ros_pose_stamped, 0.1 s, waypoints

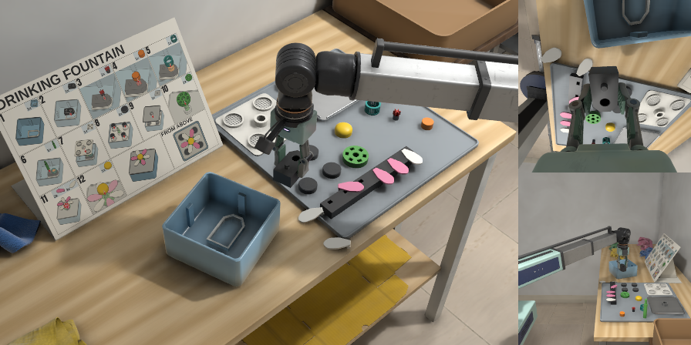R 647 -563 129, 0 1 -100, 28 -96 -1, 39. Base. Camera 1320 125 1109, -45 -52 -72, -76 65 0
pose: {position: {x: 0.6468, y: -0.5633, z: 0.1285}, orientation: {x: -0.990, y: -0.139, z: 0.001, w: 0.003}}
gripper: {position: 0.0393}
base: {forward: 0.0000, left: 0.0000, turn_left: 0.000}

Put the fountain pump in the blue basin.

pose: {position: {x: 0.6934, y: -0.5707, z: 0.1340}, orientation: {x: -0.987, y: -0.158, z: -0.002, w: 0.000}}
gripper: {position: 0.0294}
base: {forward: 0.0004, left: 0.0000, turn_left: 0.000}
